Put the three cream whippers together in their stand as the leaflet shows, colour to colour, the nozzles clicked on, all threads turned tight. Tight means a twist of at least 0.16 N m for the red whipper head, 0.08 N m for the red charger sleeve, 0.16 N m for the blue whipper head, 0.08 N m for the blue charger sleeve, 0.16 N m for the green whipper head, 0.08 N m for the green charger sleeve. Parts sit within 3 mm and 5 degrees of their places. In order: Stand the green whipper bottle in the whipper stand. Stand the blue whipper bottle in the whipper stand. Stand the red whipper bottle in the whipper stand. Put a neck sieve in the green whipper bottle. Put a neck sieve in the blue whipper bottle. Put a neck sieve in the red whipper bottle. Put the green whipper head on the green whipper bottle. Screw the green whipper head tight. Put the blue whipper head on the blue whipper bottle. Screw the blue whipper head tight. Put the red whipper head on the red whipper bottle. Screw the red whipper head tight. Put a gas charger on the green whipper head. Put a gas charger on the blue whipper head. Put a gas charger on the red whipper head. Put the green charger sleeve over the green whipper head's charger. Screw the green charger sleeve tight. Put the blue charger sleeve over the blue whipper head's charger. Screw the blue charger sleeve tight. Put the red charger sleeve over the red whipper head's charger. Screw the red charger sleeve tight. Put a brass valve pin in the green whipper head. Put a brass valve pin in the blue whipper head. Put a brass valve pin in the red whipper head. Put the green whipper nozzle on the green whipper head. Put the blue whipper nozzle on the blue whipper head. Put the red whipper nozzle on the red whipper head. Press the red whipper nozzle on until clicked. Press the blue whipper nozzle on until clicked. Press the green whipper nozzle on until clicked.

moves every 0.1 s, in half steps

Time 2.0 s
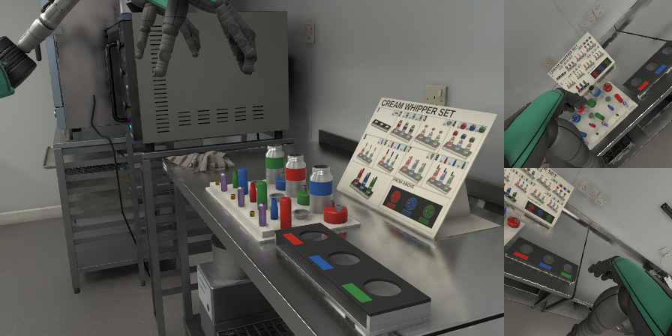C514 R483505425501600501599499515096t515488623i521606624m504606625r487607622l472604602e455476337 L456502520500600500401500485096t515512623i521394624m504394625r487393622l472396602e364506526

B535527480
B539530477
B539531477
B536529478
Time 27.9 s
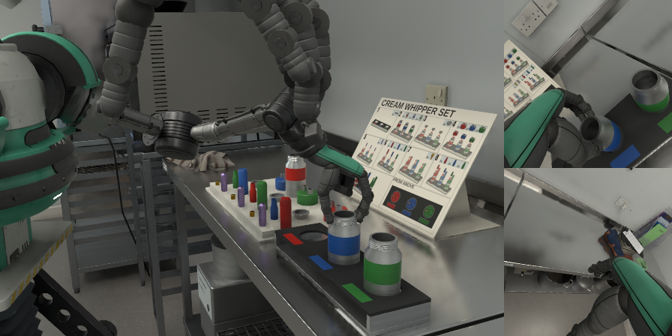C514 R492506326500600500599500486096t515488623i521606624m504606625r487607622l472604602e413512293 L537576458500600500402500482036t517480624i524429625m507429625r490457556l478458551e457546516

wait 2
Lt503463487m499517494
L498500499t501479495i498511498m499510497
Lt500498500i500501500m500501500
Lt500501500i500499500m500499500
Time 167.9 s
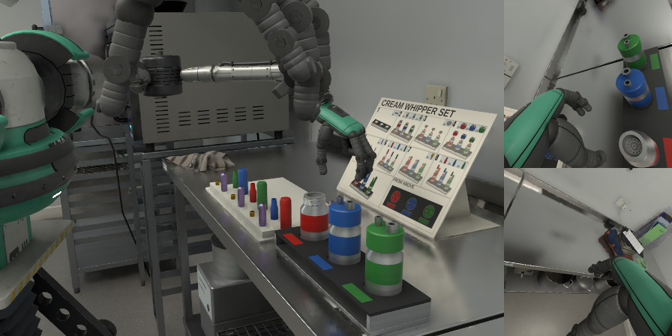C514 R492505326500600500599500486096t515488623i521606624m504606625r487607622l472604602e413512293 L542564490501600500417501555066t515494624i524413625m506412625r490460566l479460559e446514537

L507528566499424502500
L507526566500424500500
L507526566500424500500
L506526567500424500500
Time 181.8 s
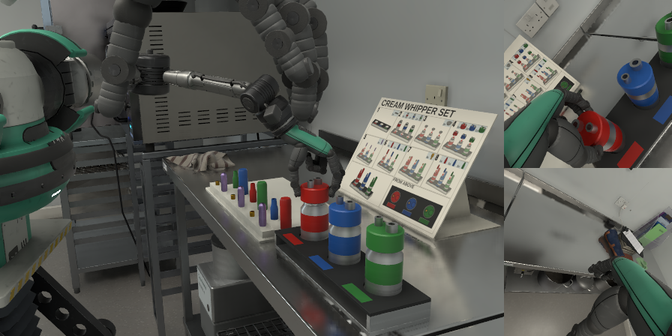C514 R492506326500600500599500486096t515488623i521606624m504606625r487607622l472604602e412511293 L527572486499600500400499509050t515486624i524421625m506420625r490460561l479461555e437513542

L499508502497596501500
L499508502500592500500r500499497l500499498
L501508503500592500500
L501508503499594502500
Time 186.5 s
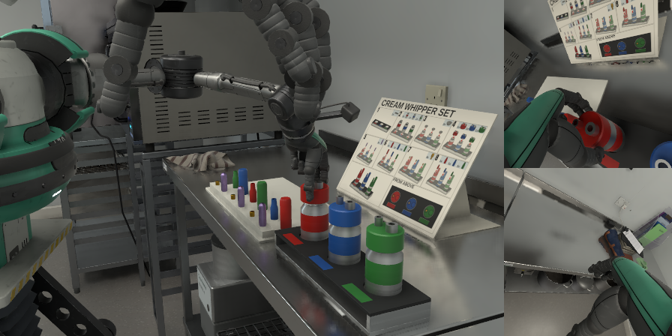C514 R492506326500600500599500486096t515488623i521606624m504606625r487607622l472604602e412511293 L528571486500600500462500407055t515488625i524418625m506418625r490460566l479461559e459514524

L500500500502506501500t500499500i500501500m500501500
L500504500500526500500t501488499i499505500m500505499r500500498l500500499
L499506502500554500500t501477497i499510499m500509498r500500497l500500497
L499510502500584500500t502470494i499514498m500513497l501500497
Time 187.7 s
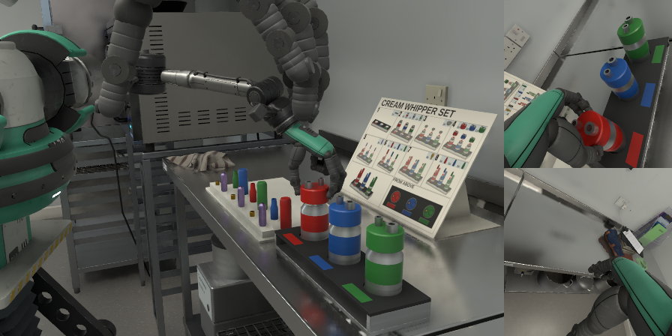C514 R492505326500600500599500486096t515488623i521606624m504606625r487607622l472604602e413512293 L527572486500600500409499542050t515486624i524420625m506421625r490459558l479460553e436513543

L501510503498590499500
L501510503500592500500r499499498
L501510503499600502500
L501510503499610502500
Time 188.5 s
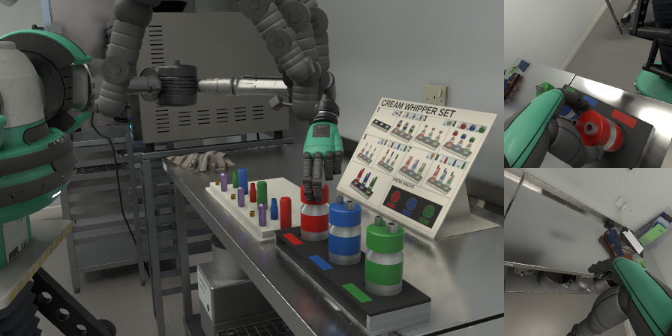C514 R492505326500600500599500486096t515488623i521606624m504606625r487607622l472604602e413512293 L528572487501600500527500596050t515486624i524420625m506421625r490457556l478458551e457520526

L499510502501556503500e545494445
L499508502501526503500
hold
hold
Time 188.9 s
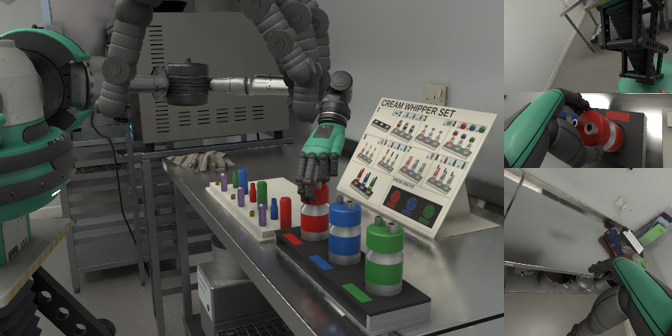C514 R492506326500600500599500486096t515488623i521606624m504606625r487607622l472604602e412511293 L528572487500600500550500587050t515486624i524420625m506421625r490457556l478458551e463518519

Lt501481497i499510499m500510498
L499506502t500495500i500502500m500502500
Lt500501500i500499500m500499500
L501504503500498500500t500501500i500498500m500499500
L499500502502478501500t500501500i500498500m500498500
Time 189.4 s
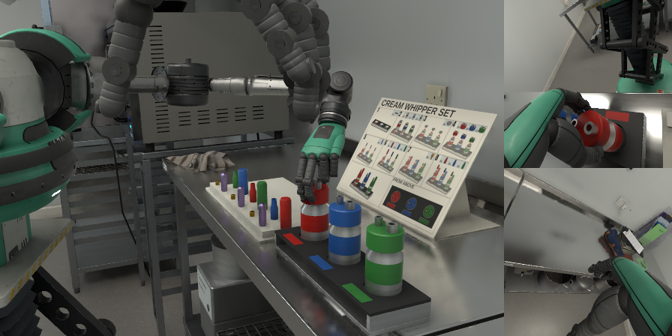C514 R492506326500600500599500486096t515488623i521606624m504606625r487607622l472604602e412511293 L528573487500600500550500587054t515488624i524418625m506419625r490457556l478458551e463519519

L499496502502452501500t501502500i500498500m500498500
L497494501502422501500t501506500i500495500m500495500r500501502l500501501
L497496501500398500500t500505500m500495500r500504503l500500503e420490581
L497498501498384499500t500503500i500498500m500497500r500501505l500501503
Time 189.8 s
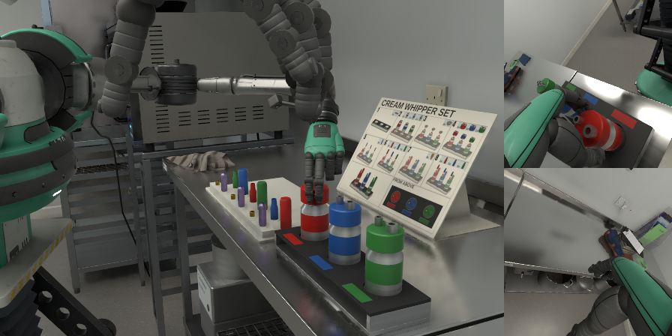C514 R492505326500600500599500486096t515488623i521606624m504606625r487607622l472604602e412511293 L528572487499600502504498600063t515492624i524414625m506414625r490458557l478459552e453518531

L497498501498384499500i500501500m500501500r500501503l501502506
L498496499498392499500t500499500r500499505
L499498497498400499500r500501505l500500503
L499500497498406499500r500501505l500500502
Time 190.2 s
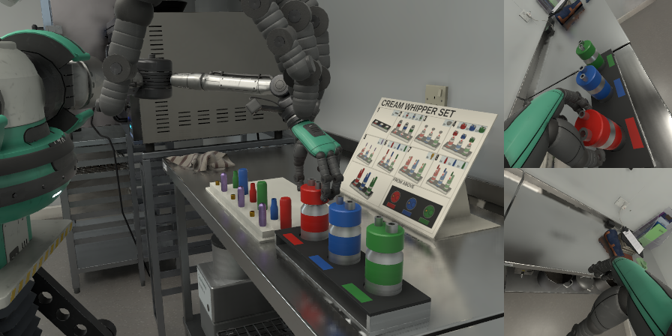C514 R492505326500600500599500486096t515488623i521606624m504606625r487607622l472604602e413511293 L527572487498600500434499575062t515492624i524415625m506415625r490459563l478461558e438516541

L499500497500408500500r500500502e474480513
L498500499500408500500r500500501
L500498500501404498500l501500501e506498497
L500500500500398500500
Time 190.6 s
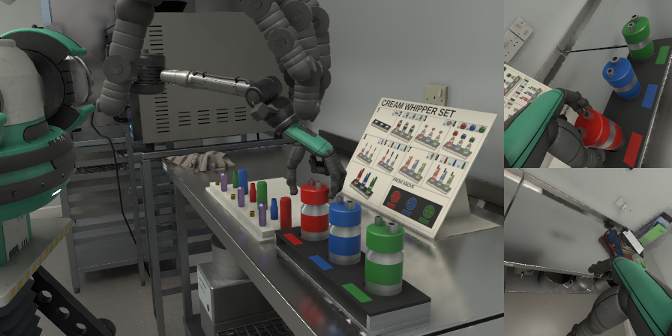C514 R492505326500600500599500486096t515488623i521606624m504606625r487607622l472604602e412511293 L527572487498600499402499522062t515492624i524415625m506415625r490460566l478461559e435513543

L503500499500390500500
L504498500500384500500
L503500499502382501500
L501500498502382501500e584498435
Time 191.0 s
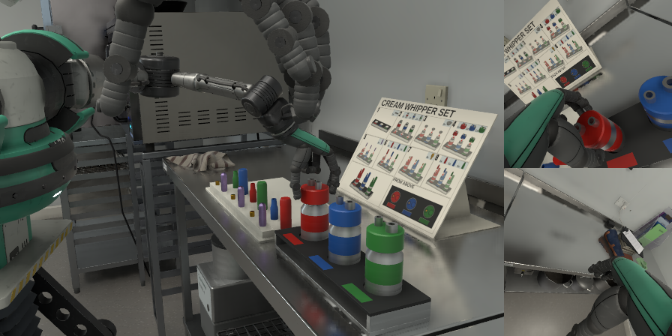C514 R492505326500600500599500486096t515488623i521606624m504606625r487607622l472604602e413511293 L527572487499600498415498448062t515492624i524415625m506415625r490460566l479461559e446515536

L501500498502394501500
L500498500503412502500
L497502501503442504500
hold
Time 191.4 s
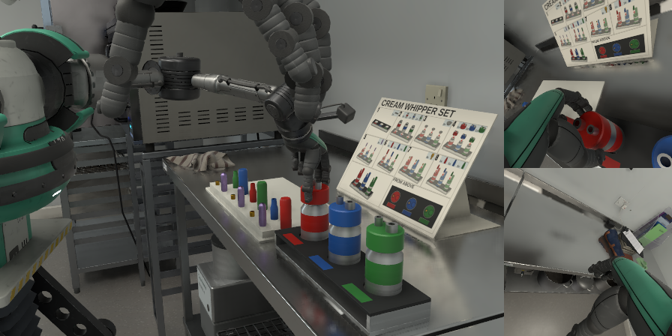C514 R492506326500600500599500486096t515488623i521606624m504606625r487607622l472604602e412511293 L528572486500600499460499408062t515492624i524415625m506415625r490460566l479461559e458515525

hold
L500498500500500500500
L500498500
Lt500496500i499505500m500504500
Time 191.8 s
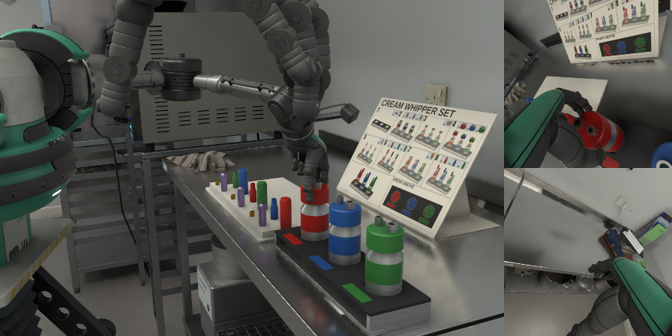C514 R492505326500600500599500486096t515488623i521606624m504606625r487607622l472604602e412511293 L528572487500600499462500407062t515492624i524415625m506415625r490460566l479461559e459516525

L501498498t500495500i499506500m500505500
L502498497m500505500e505492496
Lt500496500i500505500m500505500
L498500499502506501500t500498500i500501500m500501500
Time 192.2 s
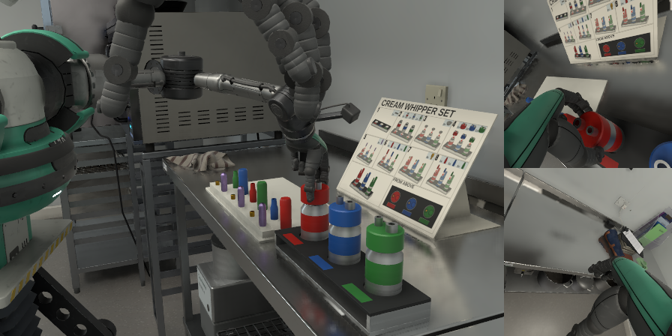C514 R492506326500600500599500486096t515488623i521606624m504606625r487607622l472604602e413512293 L528572486500600500462500407054t515488624i523419625m506419625r490460566l479461559e459515524

L498502499502528501500t501487499i500506500m500506499r500500498l500500499
L498506499500554500500t501476496i499511499m500511497r500500497l500500497
L500508500498584499500t502471494i499515498m500514496
L499510502498604499500r500500497e428496563
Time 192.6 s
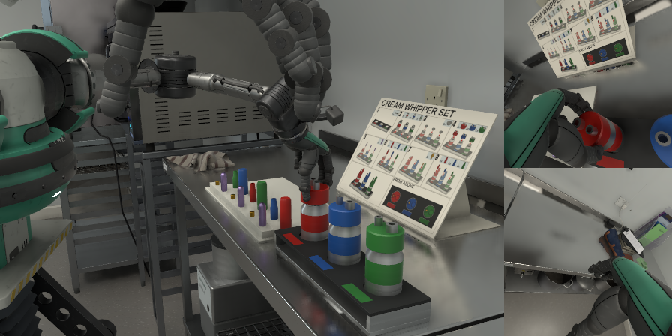C514 R492505326500600500599500486096t515488623i521606624m504606625r487607622l472604602e413511293 L528572486500600500434500425050t515486624i524420625m506420625r490460563l479461557e453514530

L497510501500616500500t502471494i499516498m500516497r500500497l501499498e418492564
L497510501500618500500l501499498
L499510502499612502500r500500497l501499498
L497510501499606502500i498516497l500500498
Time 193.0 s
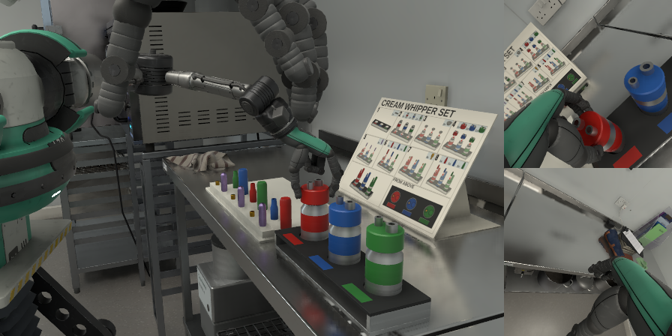C514 R492505326500600500599500486096t515488623i521606624m504606625r487607622l472604602e412511293 L527573486499600500400499493050t515486624i524421625m507420625r490460560l479460555e439514541

L499510502499600502500r500499497l500500498
L499510502500594500500
L499510502498590499500l500499498
L499510502497590501500
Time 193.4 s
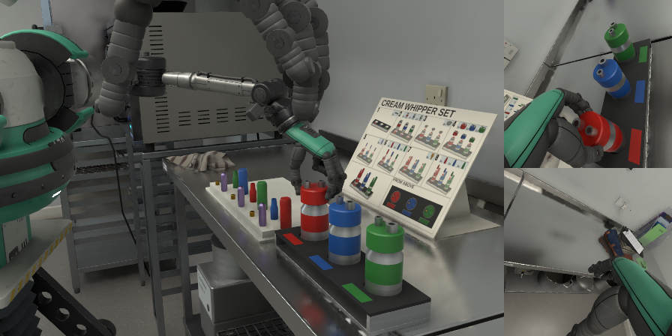C514 R492505326500600500599500486096t515488623i521606624m504606625r487607622l472604602e412511293 L528573486500600500417500556050t515486624i524421625m507421625r490459558l479459553e436515543

L501510503499592502500r499499499
L501510503499598502500
L501510503499608502500
L501510503499616502500m499515496r500499499
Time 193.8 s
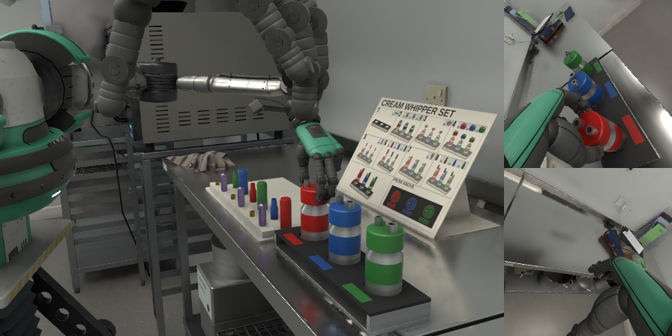C514 R492505326500600500599500486096t515488623i521606624m504606625r487607622l472604602e412511293 L528573487500600500469500595050t516486624i524421625m507421625r490458557l478459552e445518537

L501510503499618502500
L502510501499606502500
L500510500499588502500e568494423
L500508500502558501500
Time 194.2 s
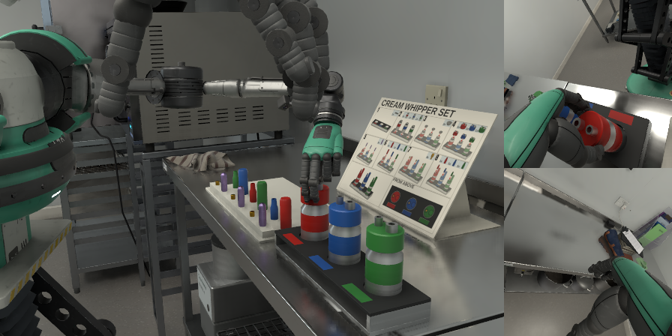C514 R492505326500600500599500486096t515488623i521606624m504606625r487607622l472604602e412511293 L528573487500600500539500592050t516486625i523421625m506421625r490458556l478459551e461520522

hold
hold
hold
hold
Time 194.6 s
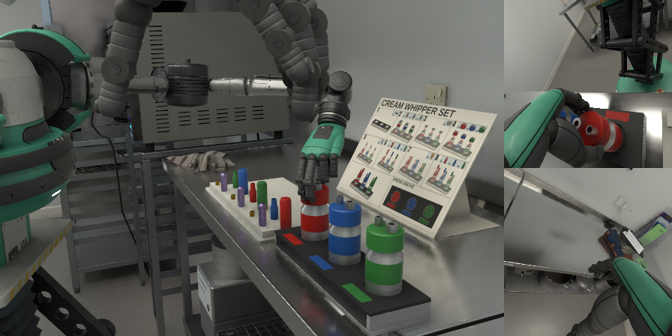C514 R492505326500600500599500486096t515488623i521606624m504606625r487607622l472604602e412511293 L528573487500600501550499587050t516486625i523421625m506421625r490458556l478459551e463519519

Lt500480497i499510499m500509498
L502506501499502502500t500495500i500502500m500502500
Lt500501500i500499500m500499500
L501506503499496502500t500501500i500499500m500499500
L499502502501476503500t500502500i500498500m500498500
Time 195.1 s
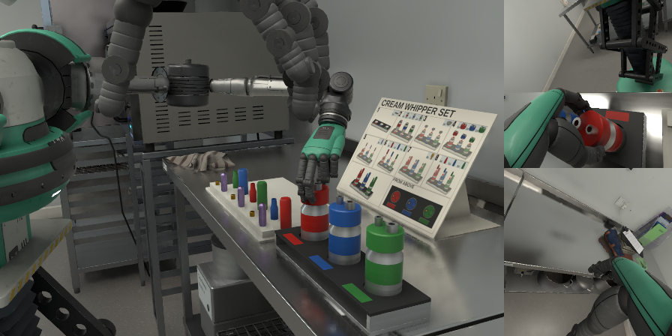C514 R492506326500600500599500486096t515488623i521606624m504606625r487607622l472604602e412511293 L528573487500600500550500587054t517488625i524419625m506419625r490458556l478459551e463519519

L499496502502452501500t500502500i500498500m500498500
L499494502500422500500t499505500i500495500m500495500r500501502l500501502e441496568
L498496503500398500500t499504500m500496500r500501504l500501504
L496498503500384500500t499502500i500498500m500498500l500501503
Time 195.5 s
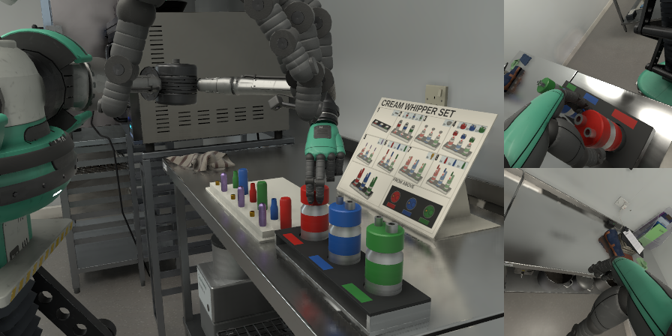C514 R492505326500600500599500486096t515488623i521606624m504606625r487607622l472604602e412511293 L528573487499600501504499600062t516492625i524415625m506415625r490459558l478459553e453519530

L497498501498384499500r500501506l501502503e415488567
L498498499498392499500l501502503
L499498497498400499500r500501505
L499500497499406497500r500500502
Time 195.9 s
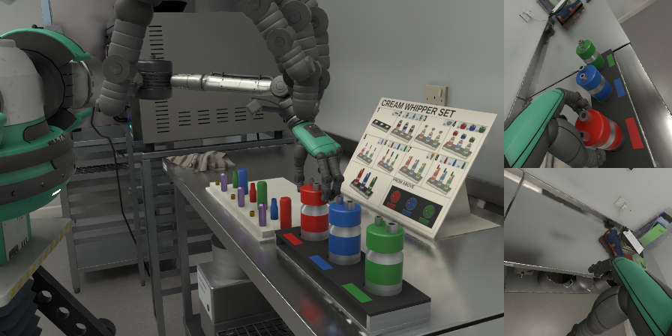C514 R492505326500600500599500486096t515488623i521606624m504606625r487607622l472604602e412511293 L528573487498600500434499575063t516492625i524415625m506415625r490460564l479462557e438516541

L499500497499408497500r500500502l500500502e477482512
L499500497500408500500
L501498498500404500500
L501500498500400500500l500499501
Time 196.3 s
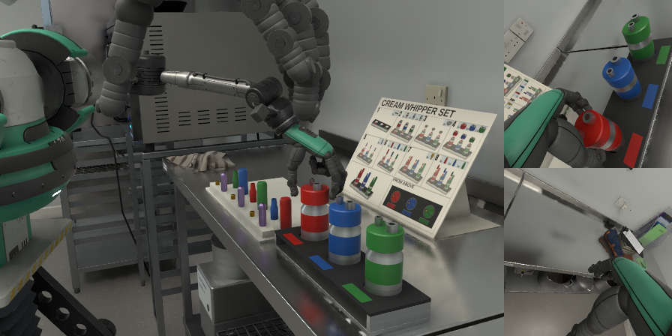C514 R492505326500600500599500486096t515488623i521606624m504606625r487607622l472604602e412511293 L527573486499600499402499522063t516492625i524415625m506415625r490460566l479462559e436513543

L503500499500394500500
L502500501500388500500
L502500501502384501500
L500500500502382501500e584504435
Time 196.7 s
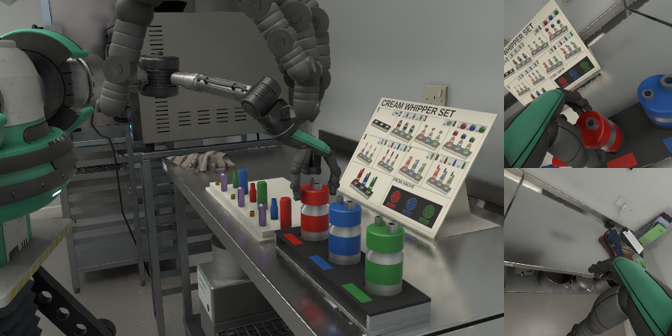C514 R492505326500600500599500486096t515488623i521606624m504606625r487607622l472604602e412511293 L527573486500600498414499450063t516492625i524415625m506415625r490460566l478461560e446514536

L501500498502392501500
L500498500502410501500
L498500499501440503500
L497500501501470503500
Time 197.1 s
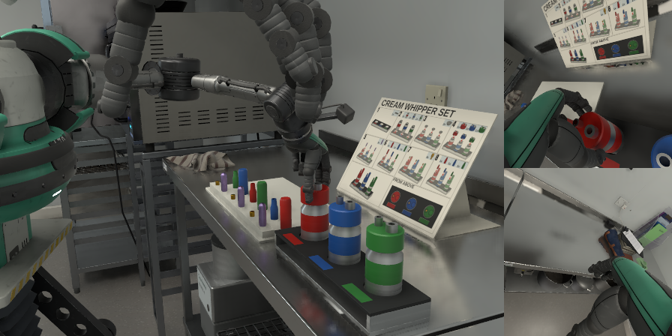C514 R492506326500600500599500486096t515488623i521606624m504606625r487607622l472604602e412511293 L528572486501600499459500409063t516492625i524415625m506415625r490460566l478461560e458516525

hold
hold
hold
L501500498502502501500t499498500i500504500m501503500
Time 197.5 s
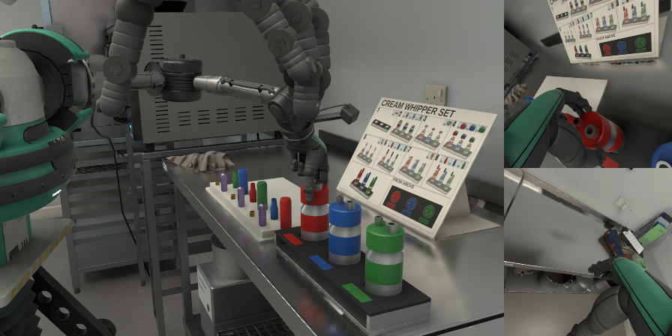C514 R492505326500600500599500486096t515488623i521606624m504606625r487607622l472604602e412511293 L528572487500600500463500407063t516492625i524415625m506415625r490460566l478461560e459516525

L500500496t499496500i500505500m501505500
L499498497501500503500i500505500
L500498500499502502500t500496500i500505500m500505500
L500502500500522500500t500496500i501500500m500499500
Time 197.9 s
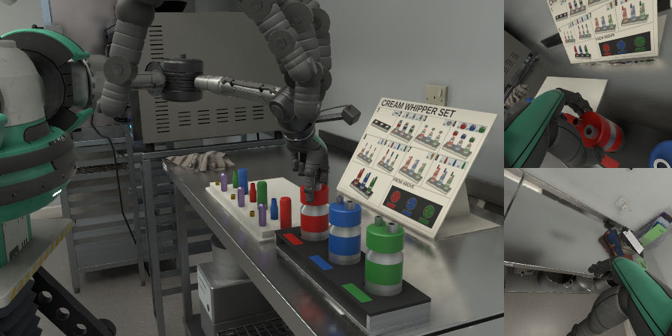C514 R492506326500600500599500486096t515488623i521606624m504606625r487607622l472604602e412511293 L528572486499600500462500408055t515489625i524419625m507419625r490460566l478461560e459516524

L500506500500548500500t500501500i500499500e475492529
L498508499500578500500t500491499i499505500m500505499r500500499l501500499
L499508502500602500500t501481497i499511499m499512498r500500497l501500497
L497506501500614500500t502471494i499516498m499515497e420494565
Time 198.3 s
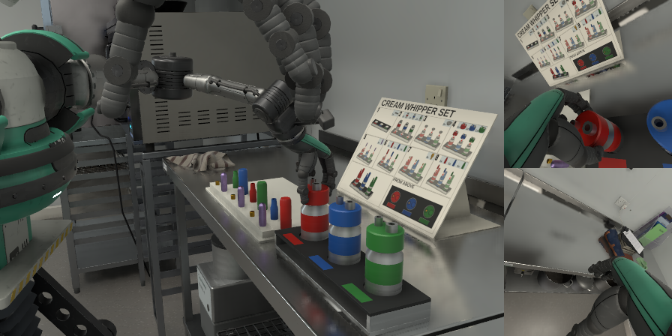C514 R492506326500600500599500486096t515488623i521606624m504606625r487607622l472604602e413512293 L528574486499600501423500436052t515487624i524420625m506420625r490460565l479461559e451515533

L496504503498616499500r500500497
L496504503498612499500t501471493i499516497m500515496r500500497l501500497
L499504502498608499500m500516496
L499504502499600502500r500500497
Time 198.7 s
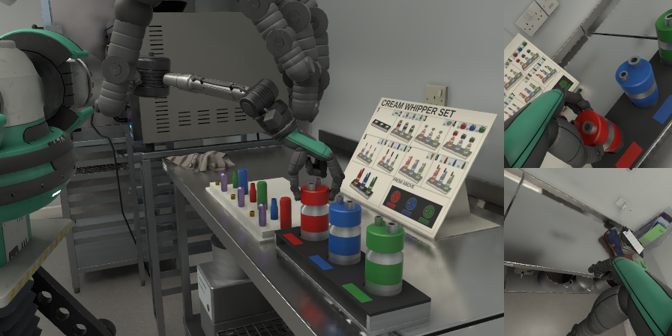C514 R492505326500600500599500486096t515488623i521606624m504606625r487607622l472604602e412511293 L527574486500600501400500508050t516486624i524421625m506420625r490460561l479461555e437515542

L501504503499594502500t501471494r500500497l500500498
L501504503498592499500e500500500
L501504503498590499500
L501504503498590499500i498515498r500499498l500499498
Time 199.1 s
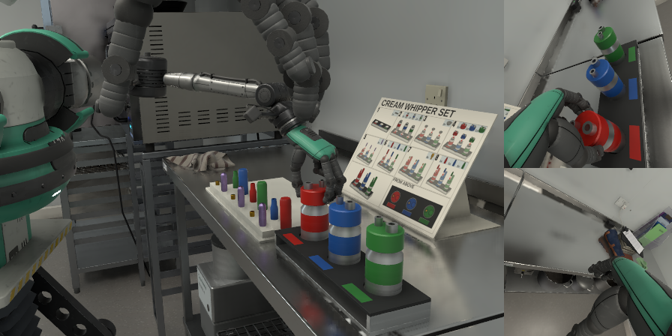C514 R492505326500600500599500486096t515488623i521606624m504606625r487607622l472604602e412511293 L528574486500600501424500566050t516486624i525422625m506421625r491460559l479461553e437515542

L501504503499596502500
L502504501499608502500
L502504501499616502500m501514497r499499499l500499499
L503504499499618502500e590508424
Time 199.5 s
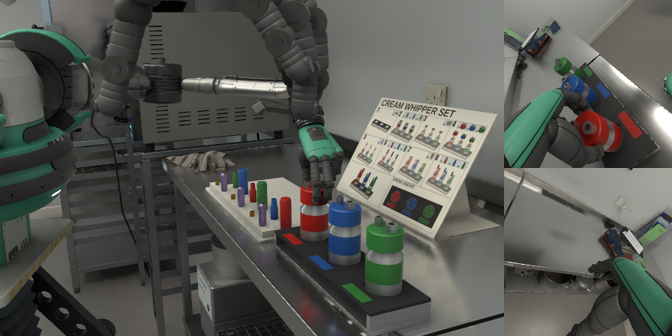C514 R492505326500600500599500486096t515488623i521606624m504606625r487607622l472604602e412511293 L528574487501600501486500599050t516486624i524421625m506421625r490459557l479459551e448519535

L503504499499608502500
L503504499499592502500t499470494r500498499l500499500
L501504498499564502500
L501504498501532503500
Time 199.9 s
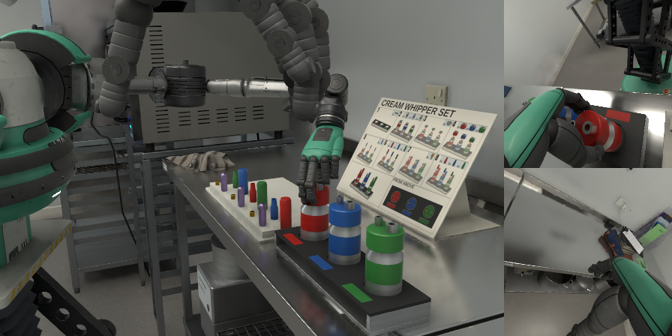C514 R492505326500600500599500486096t515488623i521606624m504606625r487607622l472604602e413511293 L528574487501600499546500589050t516486624i525421625m507421625r490457556l478458551e462519521

hold
L500504500
hold
L502500501500500500500
hold
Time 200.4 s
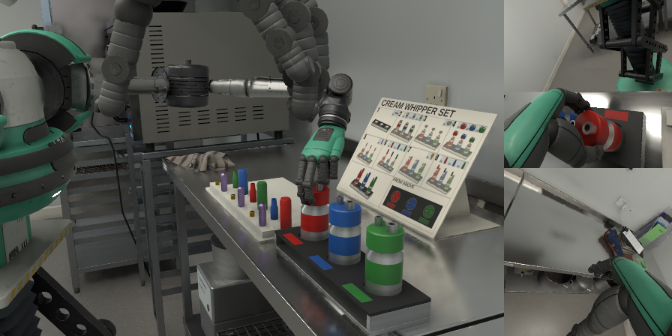C514 R492505326500600500599500486096t515488623i521606624m504606625r487607622l472604602e413511293 L528574487500600500550500586050t515486625i525421625m507420625r490457556l478458551e463519519

hold
hold
L500500500
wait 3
Lt500472494
L500502500t500486498i499507499m500507499
L500504500t500501500i500499500m500500501
Lm500499500
L500502500500496500500t500501500i500498500m500498500
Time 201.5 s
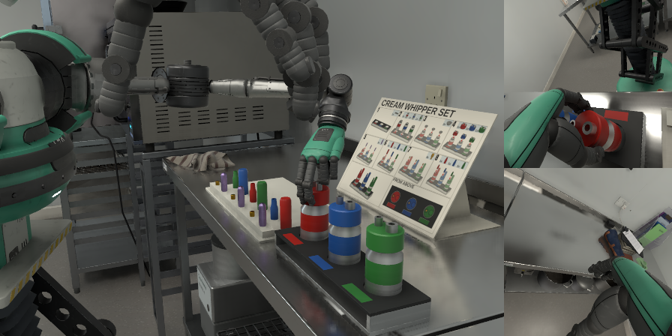C514 R492505326500600500599500486096t515488623i521606624m504606625r487607622l472604602e413511293 L528574487500600500550500587054t515488625i525420625m507419626r490457556l478458551e463519519

L500496500502478501500t500501500i500498500m500498499
L500490500502454501500t500503500i500497500m500497500
L499490502502422501500t500506500i499495500m500496500r500501502l500500502
L496494503500398500500t500504500i499497500m500497500r500502506l501502505e420492581
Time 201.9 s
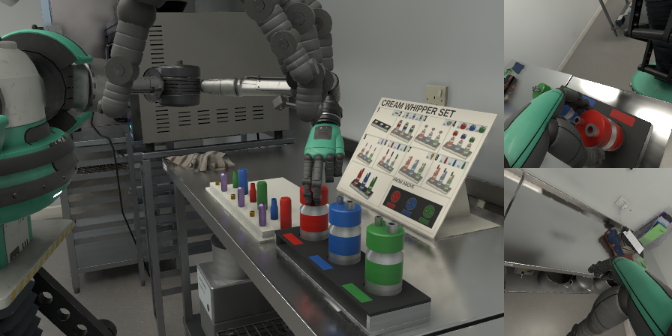C514 R492506326500600500599500486096t515488623i521606624m504606625r487607622l472604602e413511293 L528573487499600501514499599062t515492625i524415625m507415626r490458557l478458552e457520526

L496496503500384500500t500501500r500501504l500502503
L496498503498384499500r500501503l501502505
L498498499498392499500r500502504l500501504
L499500497499400497500l501501504
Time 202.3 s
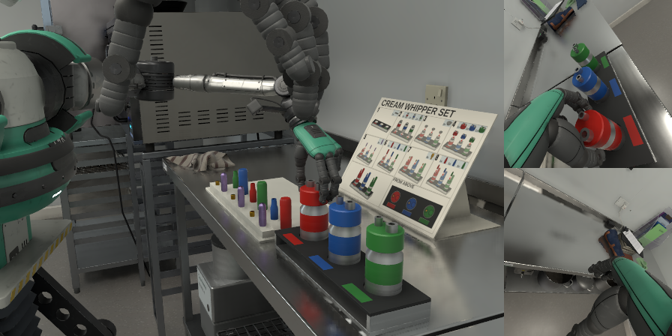C514 R492505326500600500599500486096t515488623i521606624m504606625r487607622l472604602e413511293 L527573487498600500441499581063t515492625i524415625m507414625r490460563l478461558e441517540

L499500497499404497500e457478524
L499498497498408499500r500500502
L498498499499410502500
L500500500500406500500r500499501
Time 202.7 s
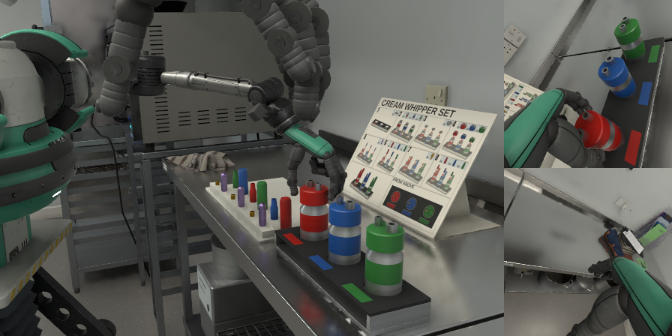C514 R492505326500600500599500486096t515488623i521606624m504606625r487607622l472604602e412511293 L527573487498600499405498530062t515492625i524415625m507414625r490461565l479461559e435514543

L503500499501400498500r500499501
L503500499501392498500
L501500498500386500500
L501498498500382500500
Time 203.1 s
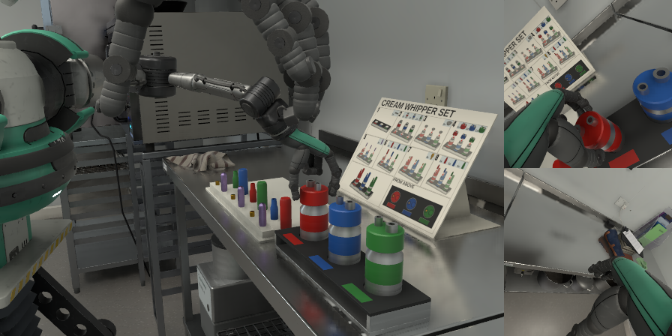C514 R492505326500600500599500486096t515488623i521606624m504606625r487607622l472604602e412511293 L527573486500600498409499458062t515492625i524415625m507414625r490460566l479461559e442514539

L501500498502382501500e583502437
L500500500501392503500
L500500500501410503500
L500500500501440503500
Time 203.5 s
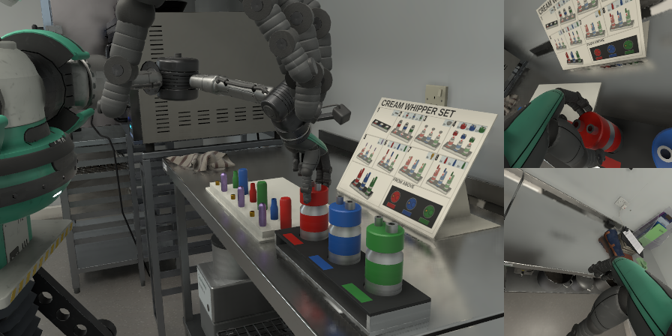C514 R492506326500600500599500486096t515488623i521606624m504606625r487607622l472604602e413511293 L528573486501600499456499410062t515492625i524415625m507414625r490460566l479461559e456516527

L498500499503472504500
L497500501502492501500
hold
hold
